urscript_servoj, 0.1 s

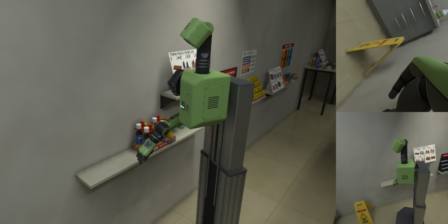R joints -49 29 134 -45 -9, 244 -261 70, 16 -38 -91, 87 49 -5, 11, tips 15 28 125, 15 65 125, 6 44 74, -10 40 66. Torso joints 822. Base. Camera 643 905 844, -40 -84 -36, -91 42 2
servoj([-0.8506, 0.5106, 2.3382, -0.7830, -0.1610])
rq_move(225)
set_thumb([0.015, 0.028, 0.125])
set_index([0.015, 0.065, 0.125])
set_middle([0.006, 0.044, 0.074])
set_ring([-0.010, 0.040, 0.066])
set_torso([0.822])
set_base([0.000, 0.000, 0.0000])

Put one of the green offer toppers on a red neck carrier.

servoj([-0.8566, 0.5167, 2.3368, -0.7753, -0.1547])
set_base([0.007, 0.000, -0.0577])
